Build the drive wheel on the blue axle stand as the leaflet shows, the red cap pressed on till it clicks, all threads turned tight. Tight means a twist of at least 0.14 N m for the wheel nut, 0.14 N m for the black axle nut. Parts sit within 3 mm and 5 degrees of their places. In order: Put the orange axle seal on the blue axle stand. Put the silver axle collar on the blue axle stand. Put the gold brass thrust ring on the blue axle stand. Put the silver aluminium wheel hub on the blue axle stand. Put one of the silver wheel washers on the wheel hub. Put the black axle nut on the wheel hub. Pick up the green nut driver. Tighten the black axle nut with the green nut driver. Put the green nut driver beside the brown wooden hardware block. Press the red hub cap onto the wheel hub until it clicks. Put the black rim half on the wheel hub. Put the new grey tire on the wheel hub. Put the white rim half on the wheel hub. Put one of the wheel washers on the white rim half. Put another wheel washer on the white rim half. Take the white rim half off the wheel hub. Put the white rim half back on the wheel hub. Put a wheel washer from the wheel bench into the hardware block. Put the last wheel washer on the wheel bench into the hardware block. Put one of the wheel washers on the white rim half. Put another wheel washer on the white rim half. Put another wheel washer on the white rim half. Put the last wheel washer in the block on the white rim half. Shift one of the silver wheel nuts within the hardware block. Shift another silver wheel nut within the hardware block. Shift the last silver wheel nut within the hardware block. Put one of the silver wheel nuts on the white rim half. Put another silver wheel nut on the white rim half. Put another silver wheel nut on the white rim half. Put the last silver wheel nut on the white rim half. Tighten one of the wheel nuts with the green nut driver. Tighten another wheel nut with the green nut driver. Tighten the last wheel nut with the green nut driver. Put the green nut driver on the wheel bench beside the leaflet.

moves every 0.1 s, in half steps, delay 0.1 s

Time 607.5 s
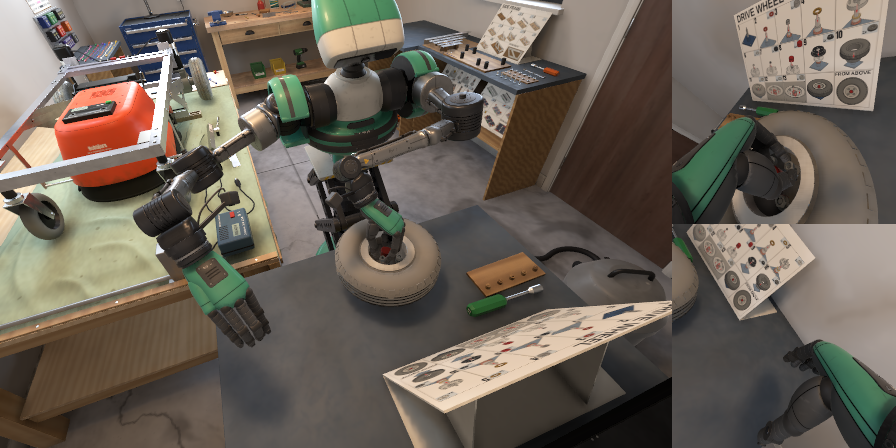C543 R449621325500600500574500433095t515492624i521602626m504602625r488603622l473600604e404601415 L517640370495598480410504543003t516467624i516442626m507456568r490459561l478460555e569587434

hold
L500506500i500503499
L500512500
L500512500
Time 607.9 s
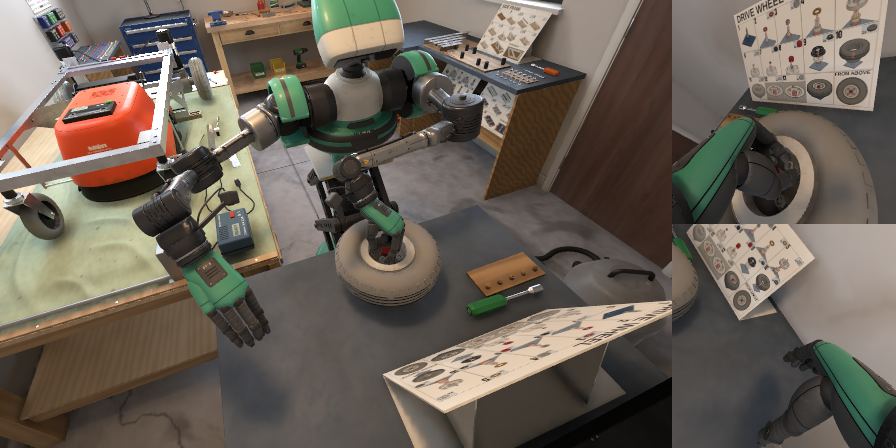C543 R449621325500600500574500433095t515492624i521602626m504602625r488603622l473600604e404600415 L517640370495598480410504543003t516467624i516442626m507456568r490459561l478460555e569588434

L499506502
L499504502
hold
L502504501
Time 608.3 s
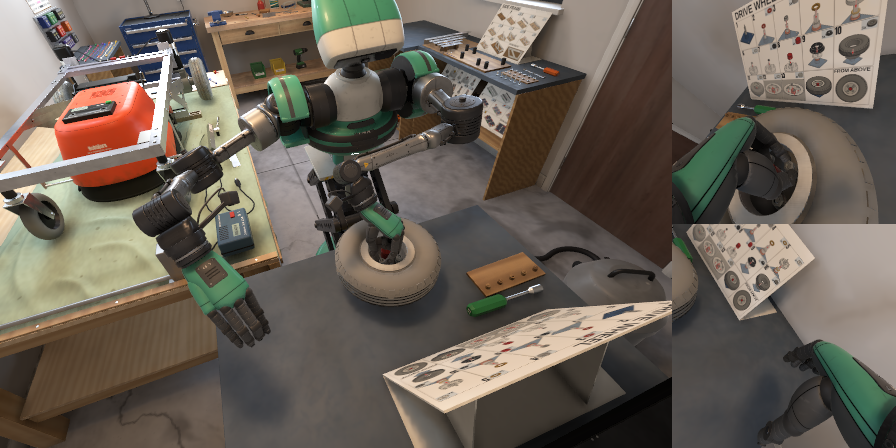C543 R449621325500600500574500433095t515492624i521602626m504602625r488603622l473600604e404600415 L517642370495598480410504544003t516467624i516442626m507456568r490459561l478460555e569589434

L502504501
L502504501
L500504500
L500504500
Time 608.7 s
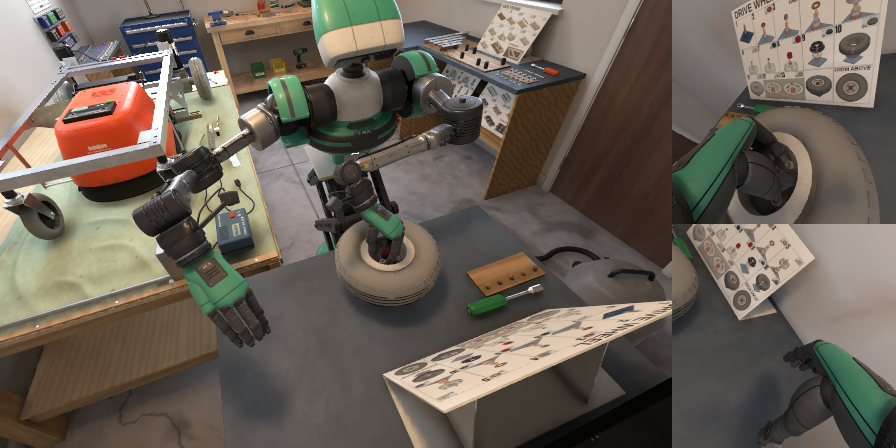C543 R449621325500600500574500433095t515492624i521602626m504602625r488603622l473600604e404600415 L517643370495598480410504544003t516467624i516442626m507456568r490459561l478460555e569589434

hold
L499502502t500497499i501505499
hold
L500500500
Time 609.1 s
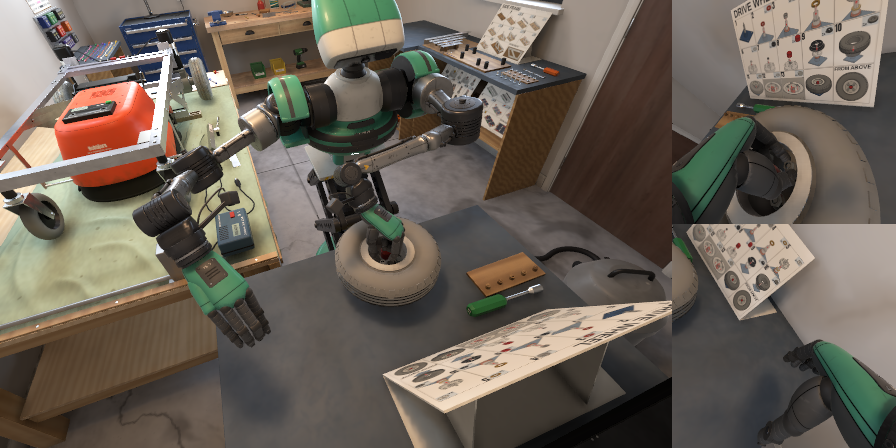C543 R449621325500600500574500433095t515492624i521602626m504602625r488603622l473600604e404600415 L517643370495598480410504544003t516466624i516442626m507456568r490459561l478460555e569590434

hold
Li501504499
Lt500499500i500501500
Lt500501500i500499500
Li499499500
Lt500502500i500498500
Lt500503500i500497500
Li500497500
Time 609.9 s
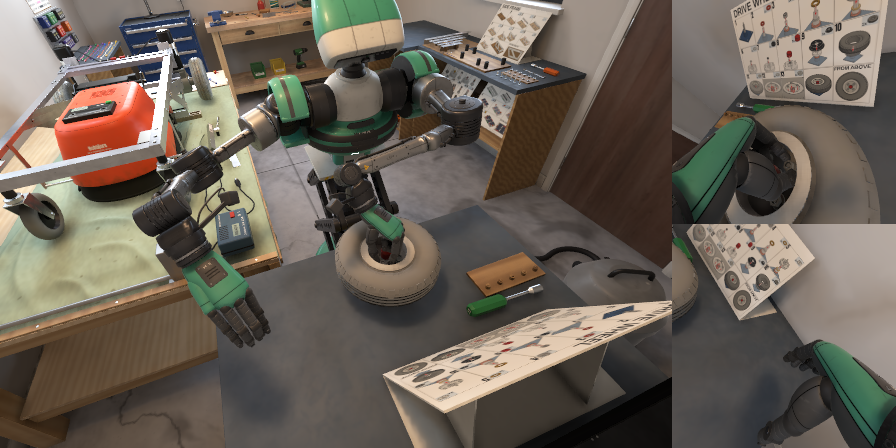C543 R449621325500600500574500433095t515492624i521602626m504602625r488603622l473600604e404600415 L517644370495598480410504544005t515468624i516440626m507456568r490459561l478460555e569590434

Lt500501500i499496500m500500501r500500501l500500501
Li499498499m500500502r500500502l500500502
Lr500501503
Lm500500502r500501503l500500502
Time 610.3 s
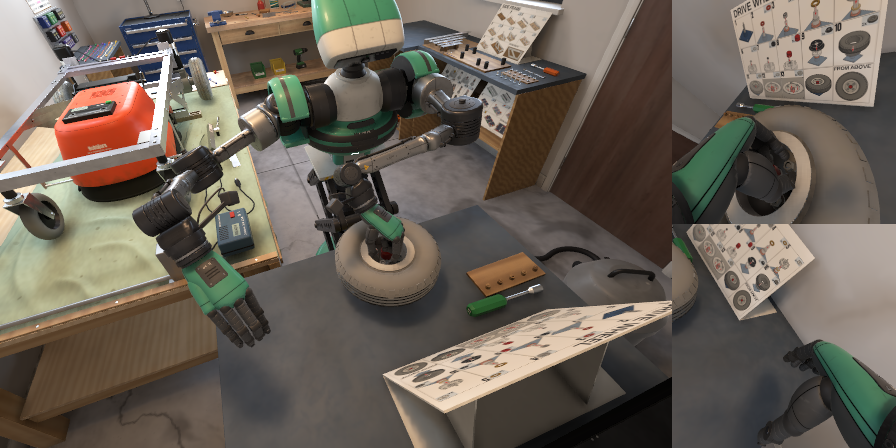C543 R449621325500600500574500433095t515492624i521602626m504602625r488603622l473600604e404600415 L517644370495598480410504544009t515470624i515436626m507456569r490459562l478460557e569590434

Lm500500502r500500502
L500496500m500500502r500500502
L499486502m500500502l501501501
L499472502i500501500
L502458501m499500502
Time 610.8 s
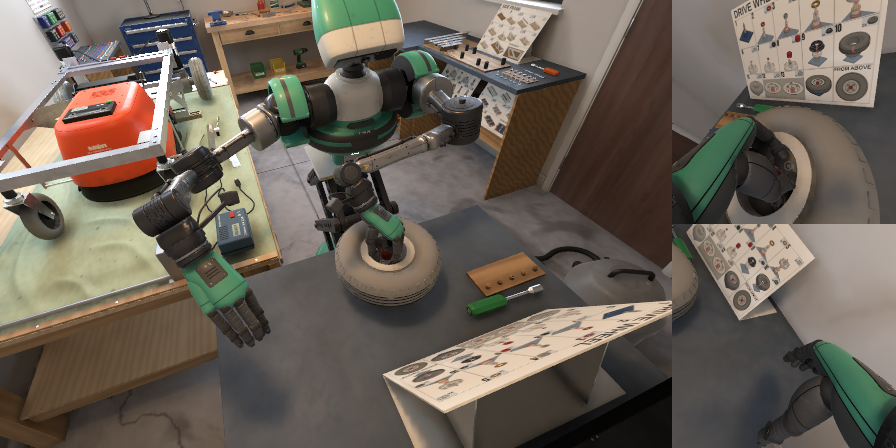C543 R449621325500600500574500433095t515492624i521602626m504602625r488603622l473600604e404600415 L517643370495598480410504544009t515470624i515436625m507456572r490460565l478460558e569589434

L502452501500504500500l500501501e507470505
L505462502502514501500e519476506
L510478502503524499500e531484509
L514494502505532498500e539496511
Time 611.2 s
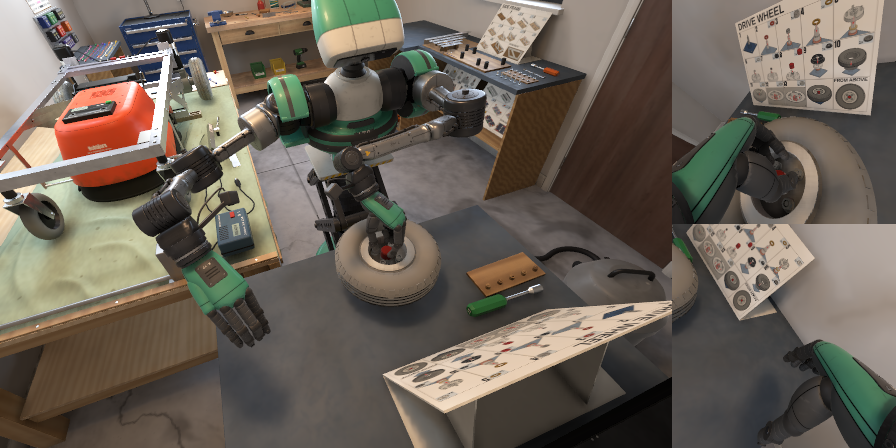C543 R449621325500600500574500433095t515492624i521602626m504602625r488603622l473600604e404600415 L518634370494598480412504547008t515470624i515437625m506456574r490460566l478461560e571584435

L516496503503536497500e546492516
L517500505503538497500e548492519
L515498505503538497500
L516498503505538498500
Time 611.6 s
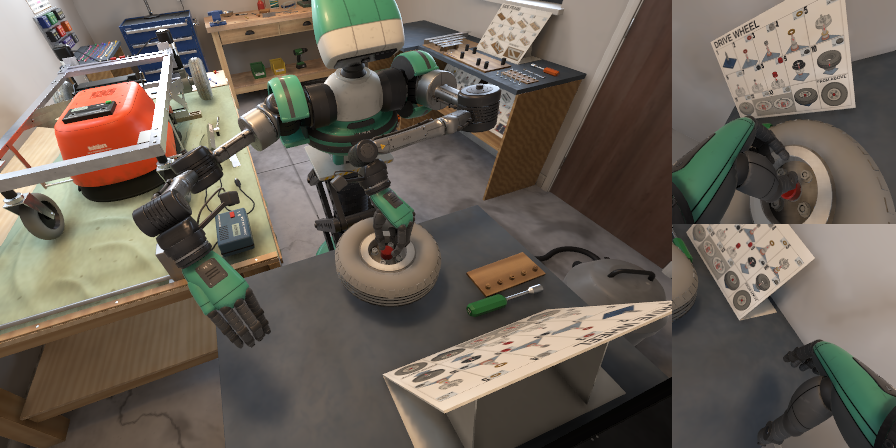C543 R449621325500600500574500433095t515492624i521602626m504602625r488603622l473600604e404600415 L521633371491598485426504567008t515470624i515437625m506456574r490460566l478461560e580583437

L515500505505536498500
L516498503503536497500
L516498503502538496500
L515498505502538496500
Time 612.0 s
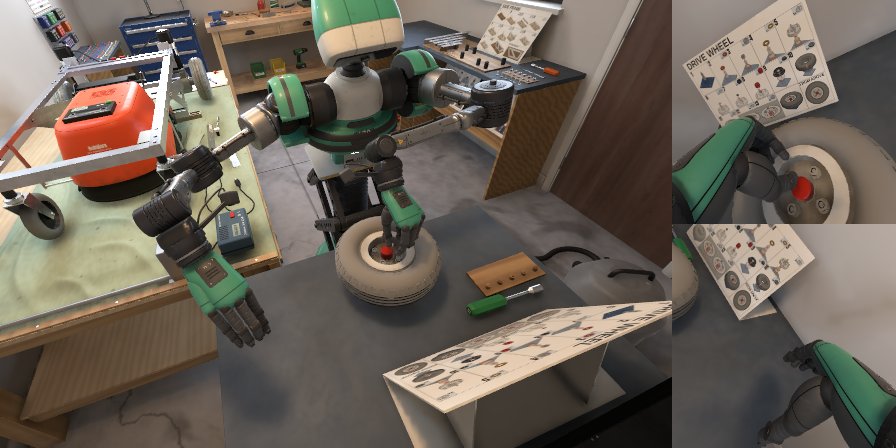C543 R449621325500600500574500433095t515492624i521602626m504602625r488603622l473600604e404600415 L524633372490599491447502585008t515470624i515437625m506456574r490460566l478461560e589583441

L514500504503538497500
L514500504503536497500e530498520
L516500503502536495500
L516498503501536494500
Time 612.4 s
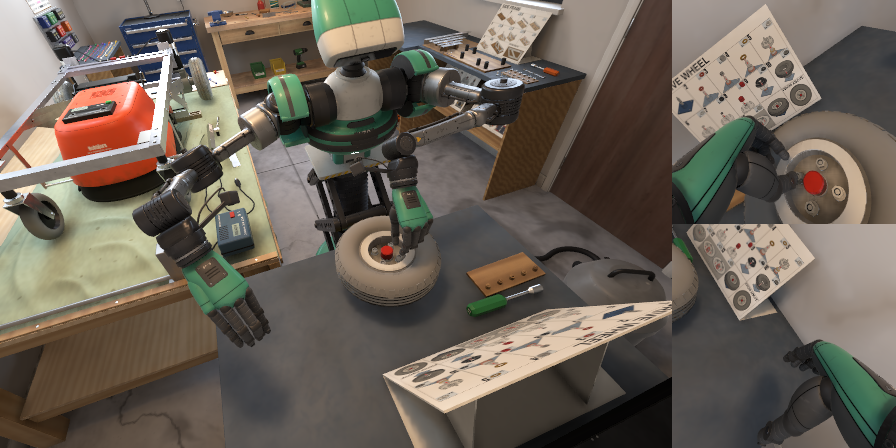C543 R449621325500600500574500433095t515492624i521602626m504602625r488603622l473600604e404600415 L527633372491599496472502596008t515470624i515437625m506456574r490460566l478461560e596583445

L515496505500538496500
L515498505502538496500
L515500505502536496500
L514500504500536496500
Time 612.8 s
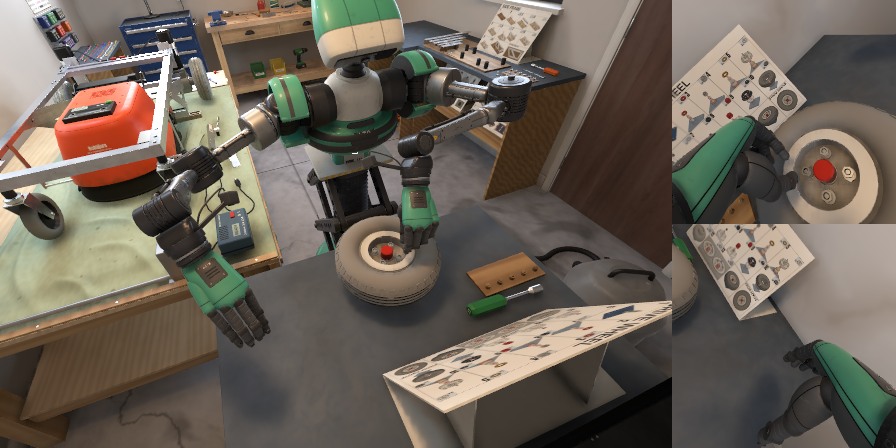C543 R449621325500600500574500433095t515492624i521602626m504602625r488603622l473600604e404600415 L530633373494600499498501600008t515470624i515437625m506456574r490460566l478461560e602584449

L515500505500538496500e517498516
L515498505501538494500e515496515
L515498505500536496500
L514500504500532496500
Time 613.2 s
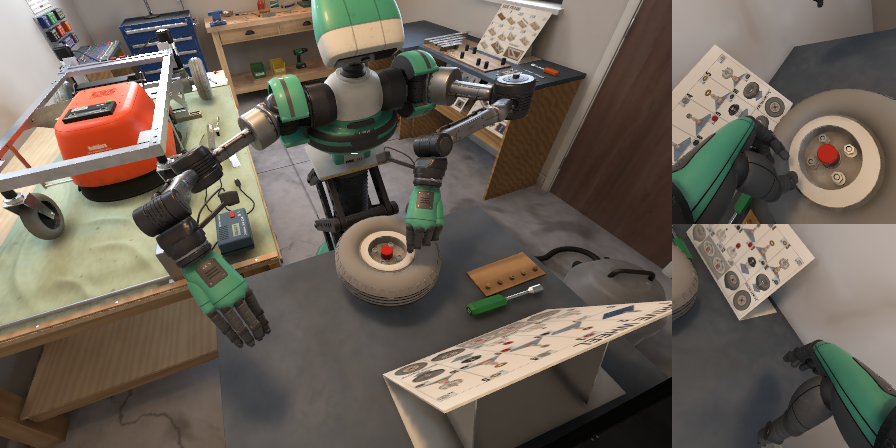C543 R449621325500600500574500433095t515492624i521602626m504602625r488603622l473600604e404600415 L533633374498600500525500597008t515470624i515437625m506456574r490460566l478461560e606584452

L512500503499526497500
L505498502499516497500
hold
hold
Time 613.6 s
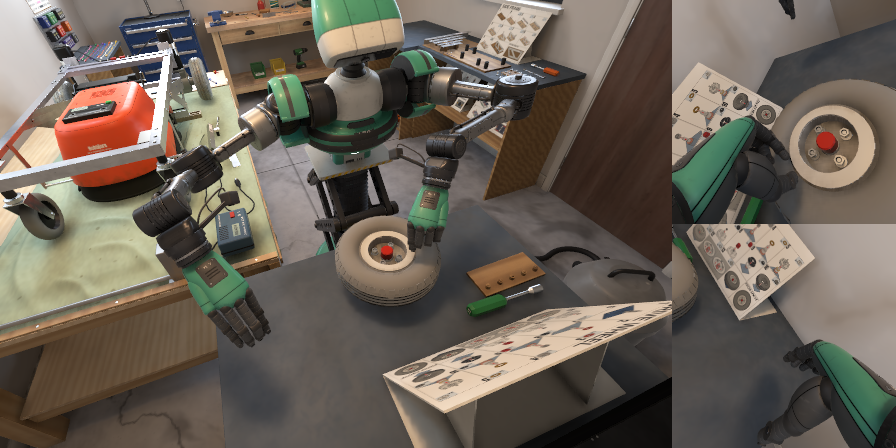C543 R449621325500600500574500433095t515492624i521602626m504602625r488603622l473600604e404600415 L536633374500600500542500591008t515470624i515437625m506456574r490460566l478461560e608586454

L500498500
R499486502e504500500 L500488500e498514499
R499468502e512492499 L499470502e495522502
R501452503498500499500e518480499 L501454503e489518504
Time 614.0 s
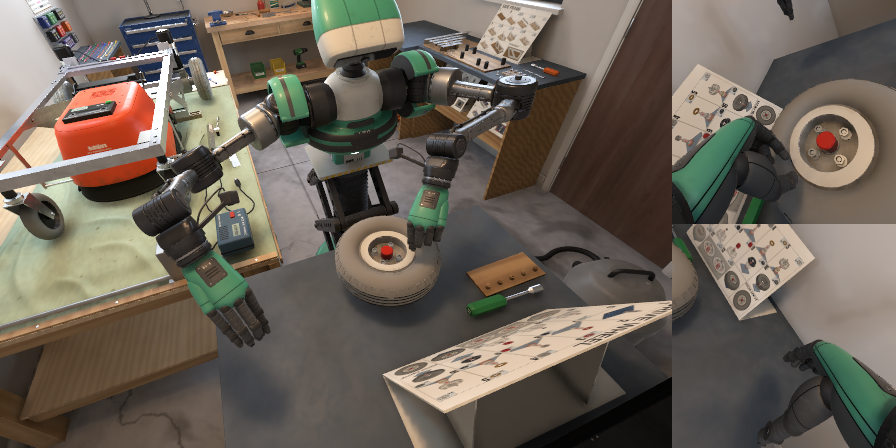C543 R449620325500600500574500433095t515492624i521602626m504602625r488603622l473600604e405600415 L536632374500600500543500590008t515470624i515437625m506456574r490460566l478461560e608587454

R501444503e521470498 L501444503498500499500e484506506
R499444502e521466496 L499444502e482498505
R499454502e519466497 L499456502e483492503
R501460498e518466499 L501462498e483490503
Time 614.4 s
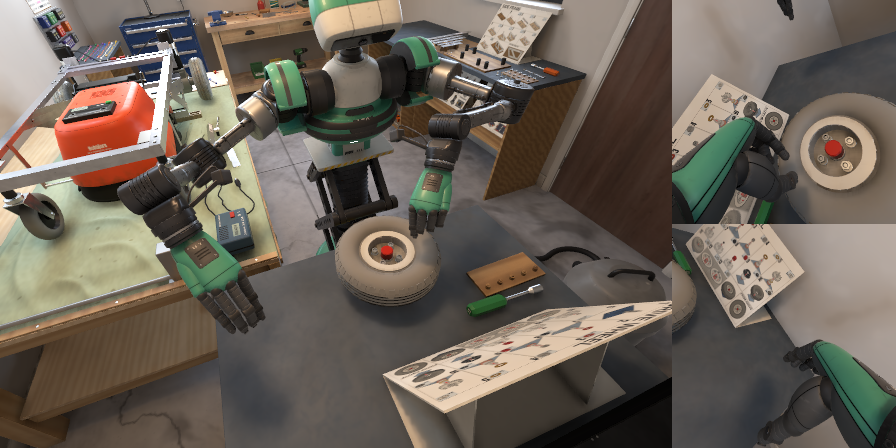C543 R449609326501600499574499433095t515492624i521602626m504602625r488603622l473600604e409595414 L536621375500600499543501590008t515470624i515437625m506456574r490460566l478461560e605588455

R501460498e518464499 L501460498e482490505
R501462498e518464499 L500462500502500501500e481492505
R500474500502500501500e517470501 L502474501e480496506
R500490500e515488500 Le481512503
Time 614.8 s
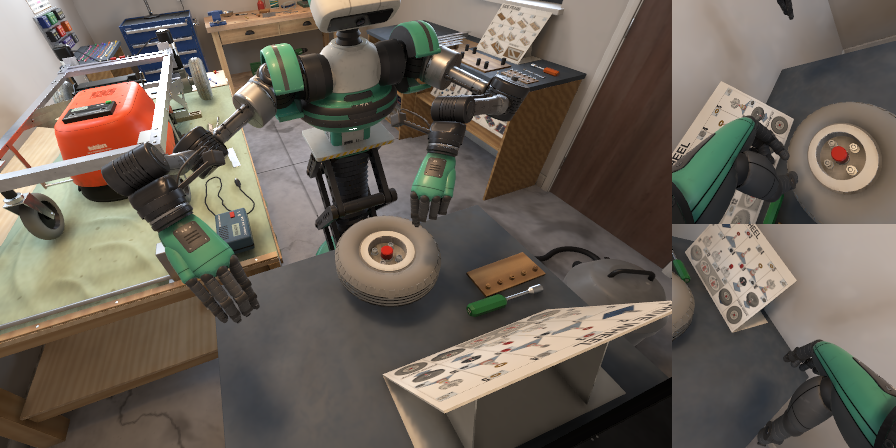C543 R449600325501600499574499433095t515492624i521602626m504602625r488603622l473600604e412587414 L536613374500600500543500590008t515470624i515437625m506456574r490460566l478461560e602586456

hold
hold
hold
hold
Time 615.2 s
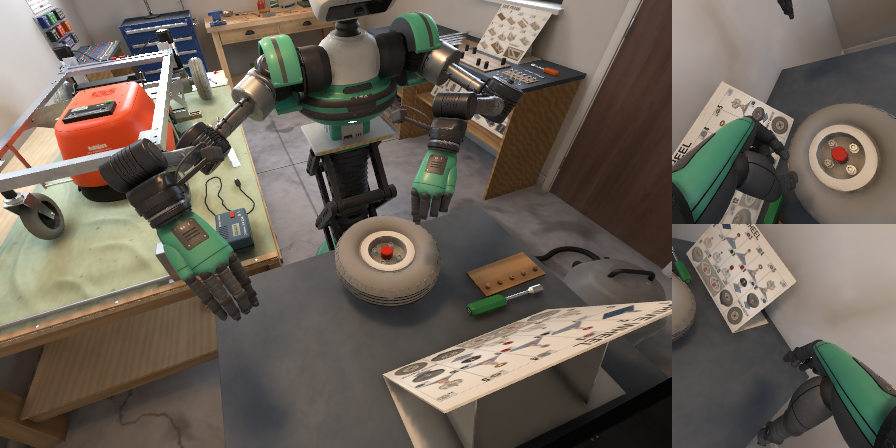C543 R449600325500600500574500433095t515492624i521602626m504602625r488603622l473600604e414586414 L536612374500600500543500590008t515470624i515437625m506456574r490460566l478461560e600588457

hold
B500501493
B499502479
B498504461
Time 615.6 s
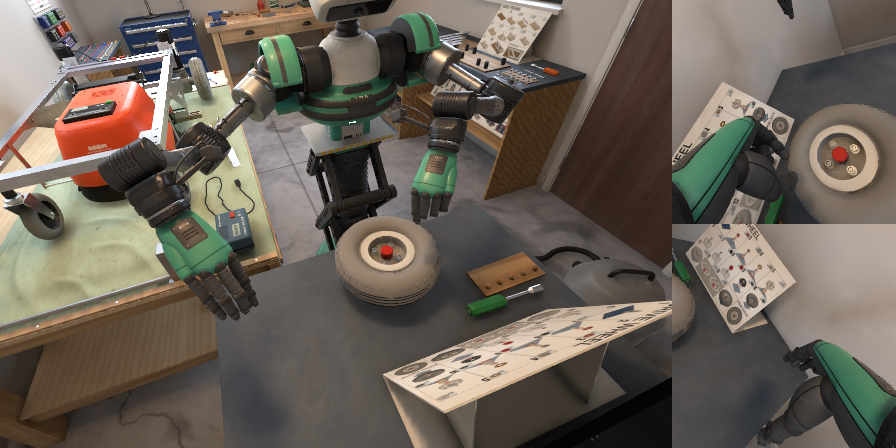C543 R448599326500600500574500432095t515492624i521602626m504602625r488603622l473600604e414586414 L535612374500600500544500590008t515470624i515437625m506456574r490460566l478461560e599588456

B497506447
B497507437
B497508430
B497508427
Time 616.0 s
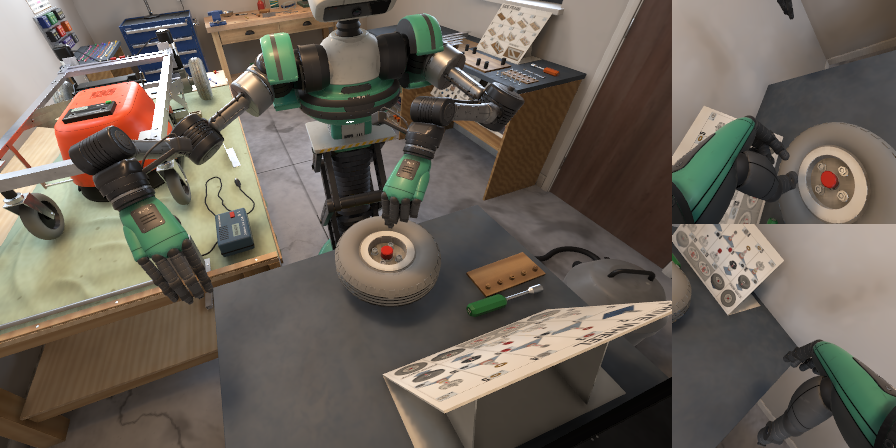C543 R426599336500600500563500423095t515492624i521602626m504602625r488603622l473600604e404586429 L519612372500600500556500583008t515470624i515437625m506456574r490460566l478461560e594588445

B497508429
B497507436
B498506446
B498504459
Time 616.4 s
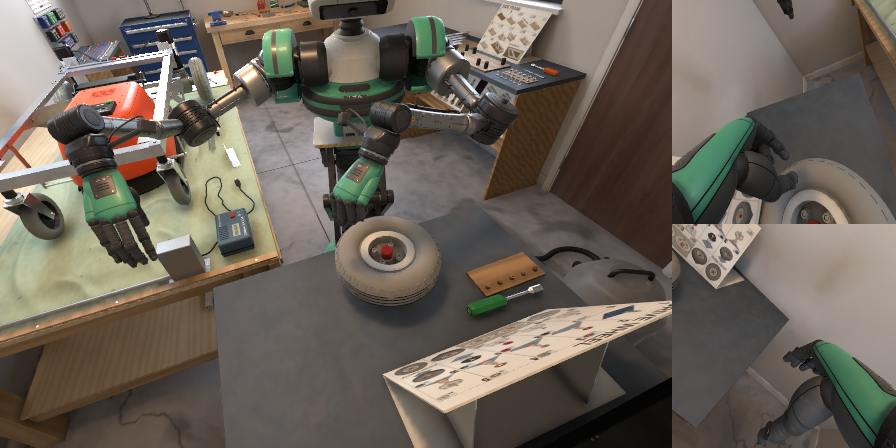C543 R397599357501600500547500412095t515492624i521602626m504602625r488603622l473600604e395586452 L496612373500600500571500570008t515470624i515437625m506456574r490460566l478461560e584588429

B499503475
hold
hold
hold
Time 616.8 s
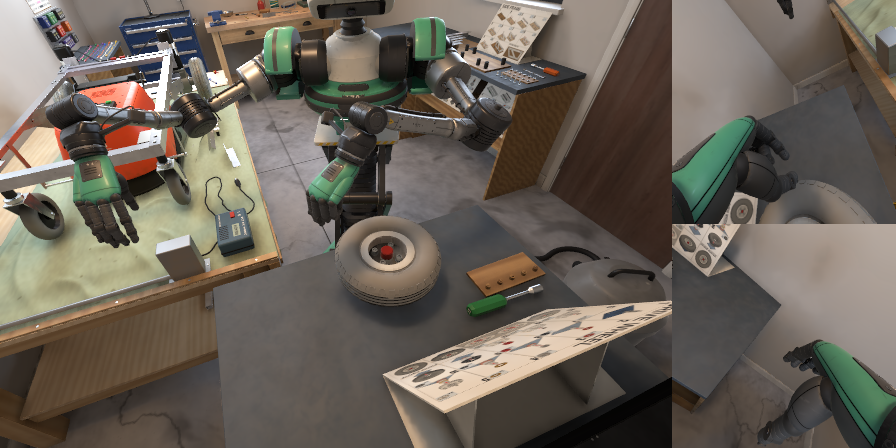C543 R387599367501600500539499408095t515492624i521602626m504602625r488603622l473600604e392586462 L486611375500600500577500564008t515470624i515437625m506456574r490460566l478461560e579588423

hold
hold
L518502498500494500500t500502500i500498500
L540508492500488500500t500508500i500492500
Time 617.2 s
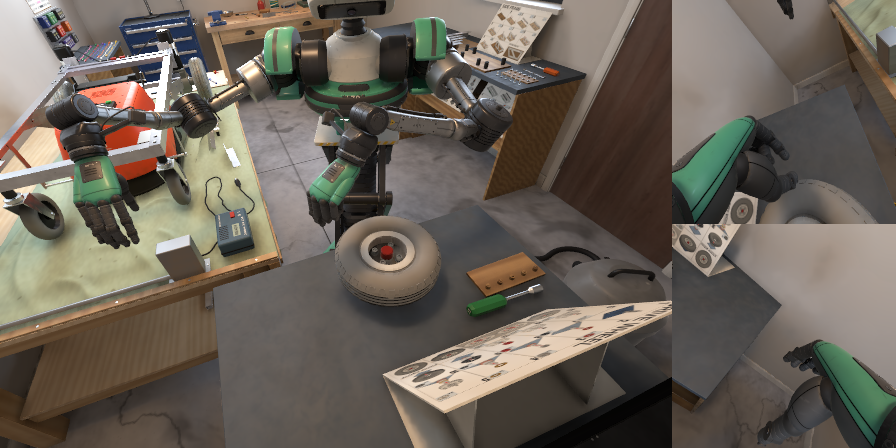C543 R387599367500600500539500408095t515492624i521602626m504602625r488603622l473600604e393586461 L487611375500600500577500564008t515470624i515437625m506456574r490460566l478461560e579588423

L568516483500480500500t500513500i500487500
L584518479500474500500t500511500i500488500
L596520477500470500500
L598522477500468500500
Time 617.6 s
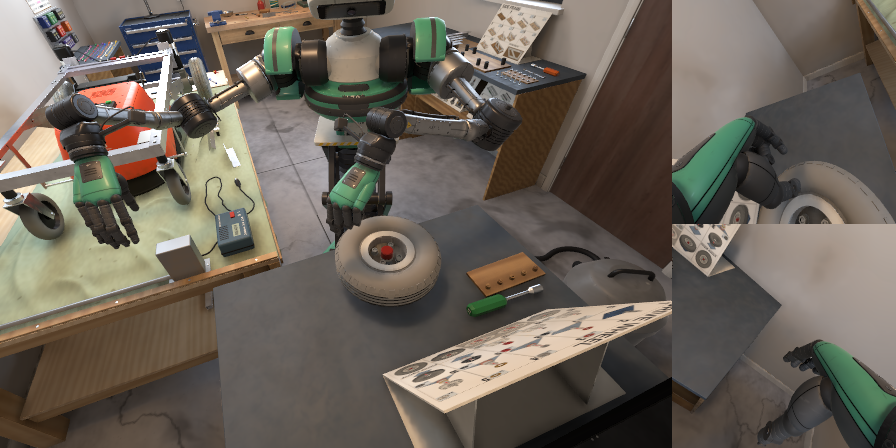C543 R387599367500600500539500408095t515492624i521602626m504602625r488603622l473600604e393586461 L499614371500600500568500574026t515481624i516425625m506456574r490460566l478461560e587590427

L600522475500468500500
L600522475500468500500e552498533
L600522477500468500500e550494533
L600522477502468500500
